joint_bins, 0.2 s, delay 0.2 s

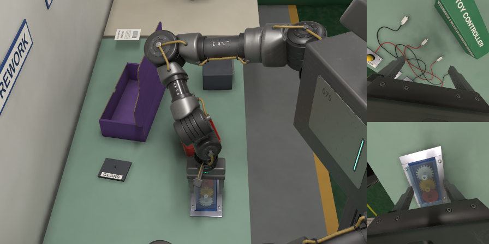R joints 80 37 -117 127 -67 -26 109, 351 -252 34, 0 0 -100, 92 -40 0, 76. L joints 53 -11 -16 57 16 -111 14, 669 96 142, 0 0 -100, 19 -98 0, 110. Torso joints 771. Camera 689 609 1240, -22 -68 -70, -94 35 -4

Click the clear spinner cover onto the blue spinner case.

145 129 132 145 118 142 145 175 128 128 128 128 128 128 128 255 128
